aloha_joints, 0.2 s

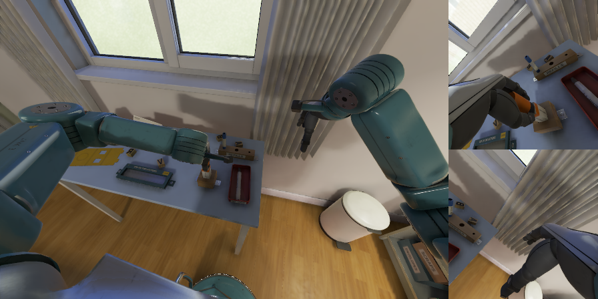R joints 73 19 -45 105 33 -109 50, 565 -107 247, 0 0 -100, 100 0 0, 96, tips 15 -12 123, 21 106 124, 4 106 125. L joints 89 45 -95 129 41 -96 107, 467 183 119, 0 0 -100, -93 -37 0, 25, tips 15 -27 124, 24 -66 125, 7 -67 125. Torso joints 253. Base. Camera 167 23 547, 66 20 -73, 29 -96 0
[1.556, 0.778, -1.657, 2.245, 0.713, -1.675, 1.862, 0.26, 0.015, -0.027, 0.124, 0.024, -0.066, 0.125, 0.007, -0.067, 0.125, 1.276, 0.333, -0.779, 1.827, 0.579, -1.896, 0.872, 1.00, 0.015, -0.012, 0.123, 0.021, 0.106, 0.124, 0.004, 0.106, 0.125, 0.253, 0.000, 0.000, 0.000]

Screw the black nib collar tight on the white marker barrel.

[1.557, 0.789, -1.658, 2.248, 0.709, -1.658, 1.842, 0.08, 0.017, -0.045, 0.119, 0.023, -0.059, 0.123, 0.006, -0.060, 0.122, 1.276, 0.333, -0.780, 1.826, 0.579, -1.896, 0.872, 1.00, 0.015, -0.012, 0.123, 0.021, 0.106, 0.124, 0.004, 0.106, 0.125, 0.253, 0.000, 0.000, 0.000]
